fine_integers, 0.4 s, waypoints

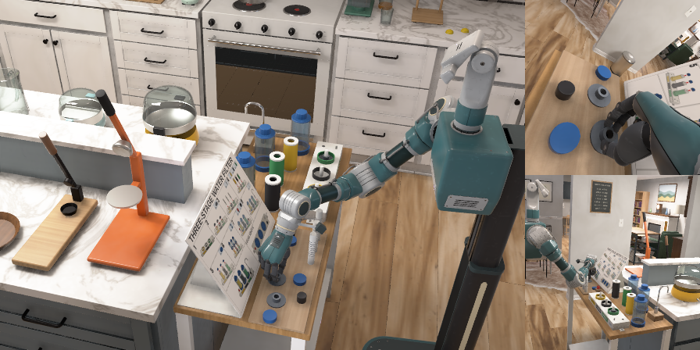R 521 156 890, 1 1 -100, 45 89 1, 17, tips 15 28 124, 24 61 125, 6 59 125, -10 40 64, -21 40 58. Base. Camera 415 1377 2185, 10 -79 -60, -99 -14 2
52144,15592,89039,7256,30515,155,1698,1504,2800,12425,2362,6054,12509,585,5942,12502,-1011,4009,6430,-2142,3962,5793,0,0,0

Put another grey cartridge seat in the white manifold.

51544,12711,91855,7256,30513,157,126,1594,4154,12127,2246,5336,12311,565,5297,12306,-1005,4002,6000,-2064,4012,5441,4,2,-2
